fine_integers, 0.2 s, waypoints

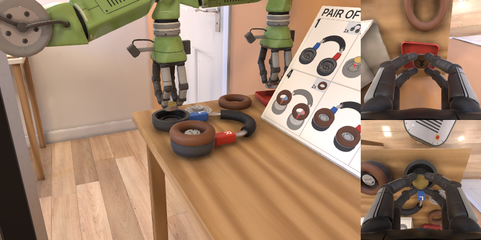R 366 36 70, 0 0 -100, -39 92 0, 13, tips 19 -14 145, 18 15 146, -18 13 145, -18 -16 146. L 646 207 66, 0 1 -100, -25 97 1, 13, tips 19 14 145, 18 -15 145, -18 -14 145, -18 16 146. Base. Camera 426 -704 317, -5 93 -38, 100 4 -3
36551,3560,6990,-6224,30773,26,1341,1884,-1449,14524,1842,1492,14592,-1842,1322,14530,-1842,-1582,14611,64577,20679,6563,-3957,31138,136,1283,1899,1405,14500,1842,-1478,14539,-1842,-1372,14486,-1842,1613,14602,0,0,0

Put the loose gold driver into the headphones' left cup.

36541,3599,5636,-6224,30774,24,0,1793,-933,14305,1842,469,14187,-1842,441,14174,-1842,-375,14162,64664,20472,5662,-3954,31144,133,0,1848,969,14313,1842,-512,14156,-1842,-585,14182,-1842,500,14191,2,-16,-1
